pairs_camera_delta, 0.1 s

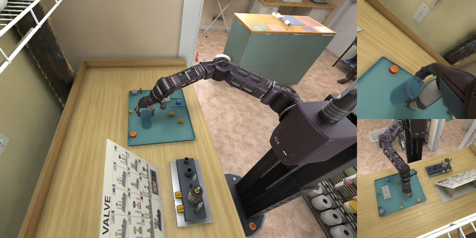R -161 -22 831, -9 64 76, -100 -8 -5, 48, tips 12 8 105, 20 68 105, 5 69 105, -8 34 51, -18 33 46. Base. Camera 723, 9 -65 -76

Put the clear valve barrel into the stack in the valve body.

position x=+1 y=-1 z=-2 grip=-15 thumb thumb_x=+1 thumb_y=+15 thumb_z=-2 index index_x=-1 index_y=-7 index_z=-1 middle middle_x=+0 middle_y=-8 middle_z=-2 ring ring_x=+0 ring_y=+0 ring_z=-2 little little_x=+0 little_y=+0 little_z=-2 | base forward=+0 left=+0 turn_left=+0.0
